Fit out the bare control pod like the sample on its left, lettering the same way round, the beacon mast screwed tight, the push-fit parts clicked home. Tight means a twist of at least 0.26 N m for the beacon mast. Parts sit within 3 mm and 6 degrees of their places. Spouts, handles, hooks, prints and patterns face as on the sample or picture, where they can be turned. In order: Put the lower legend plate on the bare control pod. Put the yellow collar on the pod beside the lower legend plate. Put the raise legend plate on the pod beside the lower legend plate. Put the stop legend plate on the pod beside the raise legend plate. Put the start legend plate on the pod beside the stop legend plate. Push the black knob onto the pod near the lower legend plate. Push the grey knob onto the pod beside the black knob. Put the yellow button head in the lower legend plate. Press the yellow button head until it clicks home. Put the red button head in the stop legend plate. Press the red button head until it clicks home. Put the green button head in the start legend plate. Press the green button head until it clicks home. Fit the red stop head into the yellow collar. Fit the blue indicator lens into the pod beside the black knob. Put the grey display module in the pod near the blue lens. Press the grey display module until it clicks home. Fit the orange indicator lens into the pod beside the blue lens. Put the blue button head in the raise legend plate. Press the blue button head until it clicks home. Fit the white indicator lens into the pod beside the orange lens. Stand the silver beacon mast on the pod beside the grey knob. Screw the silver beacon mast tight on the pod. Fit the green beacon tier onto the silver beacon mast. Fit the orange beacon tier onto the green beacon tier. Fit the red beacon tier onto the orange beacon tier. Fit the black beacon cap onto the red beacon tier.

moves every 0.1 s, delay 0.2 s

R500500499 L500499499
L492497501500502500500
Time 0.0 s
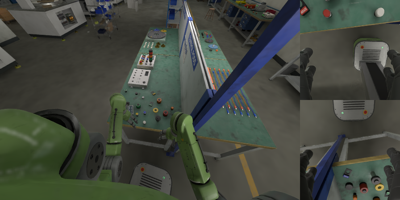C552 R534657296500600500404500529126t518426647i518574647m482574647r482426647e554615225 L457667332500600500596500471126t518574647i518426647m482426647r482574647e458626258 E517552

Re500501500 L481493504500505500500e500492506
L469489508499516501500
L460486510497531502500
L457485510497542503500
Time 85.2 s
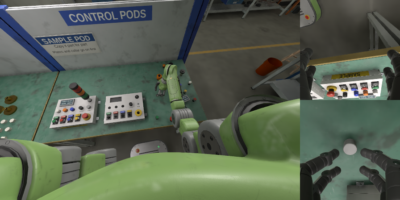C562 R519681367476597497514500401036t518474646i518527646m482526647r482474646e544626293 L355658238503595532400500510126t518574647i518426647m482426647r482574647e425622233 E490562

hold
R501499499
Rt500502500i500497500m500497500r500502500
Rt500508500i500492500m500491500r500508500
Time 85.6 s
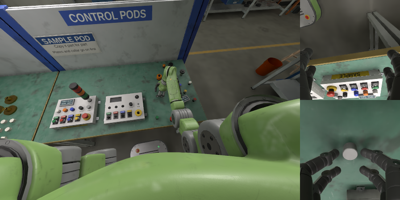C562 R519683367476597496514500401036t518474646i518527646m482526647r482474646e544627293 L355658238503595532400500510126t518574647i518426647m482426647r482574647e425622233 E490562

Rt500511500i500488500m500489500r500511500
Rt500504499i500493498m500493498r500507498
Rt500514494i500478491m500479490r500521491
Rt500526486i500463479m500466479r500534480
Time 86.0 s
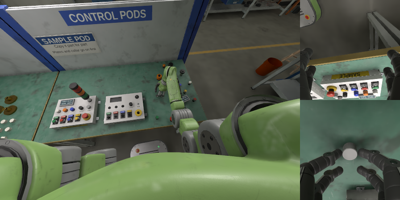C562 R519683367476597496514500401024t518481647i518521647m482519647r482481647e544627293 L355658238503595532400500510126t518574647i518426647m482426647r482574647e425622233 E490562

R500498499t500532482i500457472m500463475r500537475
R495491496m500471481r500529481
R489482492t500532482i500456472m500471480r500530480
R476477483m500471480
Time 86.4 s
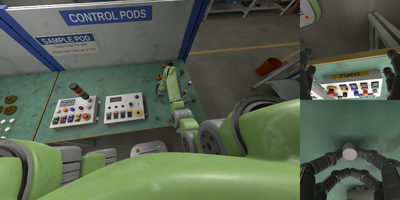C562 R519683367476597496514500401019t518482645i518518645m482504640r482495641e544627292 L355658238503595532400500510126t518574647i518426647m482426647r482574647e425622233 E490562

R464476475t500531483
R456478470
R453480469
R452482468
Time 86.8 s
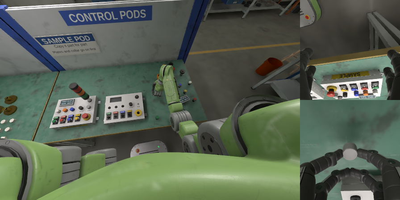C562 R509675360476597497514500401019t518483645i518518645m482504641r482495641e541627288 L355658238503595532400500510126t518574647i518426647m482426647r482574647e425622233 E490562

R452484468
R454486469
R457488470
R466494477
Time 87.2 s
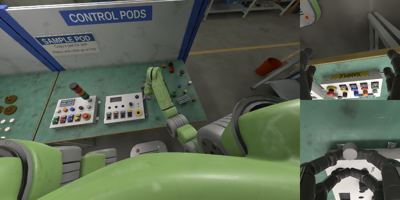C562 R489667348476597497514500401019t518483645i518518645m482504641r482495641e536627282 L355658239503595532400500510126t518574647i518426647m482426647r482574647e425622233 E490562

R477499484
R489501492
hold
hold
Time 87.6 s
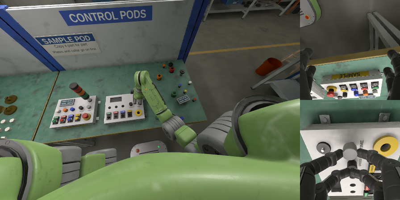C562 R475665338476597497514500401019t518483645i518518645m482504641r482495641e532627280 L355658239503595532400500510126t518574647i518426647m482426647r482574647e425622233 E490562

hold
R502504499
R502508499
R501509499
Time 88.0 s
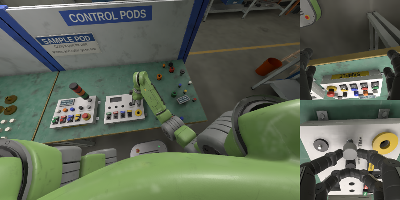C562 R474665337476597496514500401019t518483645i518518645m482504641r482495641e532627280 L355658239503595532400500510126t518574647i518426647m482426647r482574647e425622233 E490562

R501507500
R501506499
R502505499
hold
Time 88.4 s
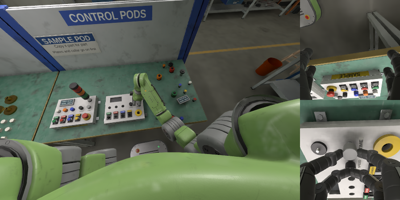C562 R474668337476597496514500401019t518483645i518518645m482504641r482495641e532628279 L355658239503595532400500510126t518574647i518426647m482426647r482574647e425622233 E490562

R501501499
hold
hold
hold
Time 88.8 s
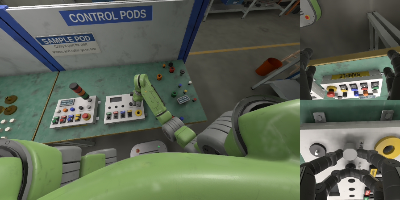C562 R474670337476597497514500401019t518483645i518518645m482504641r482495641e532629279 L355658239503595532400500510126t518574647i518426647m482426647r482574647e425622233 E490562

hold
hold
hold
hold
R502504498
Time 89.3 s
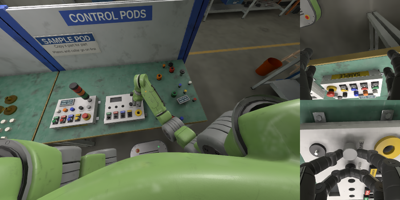C562 R474670337476597497514500401019t518483645i518518645m482504641r482495641e532629279 L355658239503595532400500510126t518574647i518426647m482426647r482574647e425622233 E490562

R503510498499500500500
R503513498499500499500
R504516498
R505518497498500499500
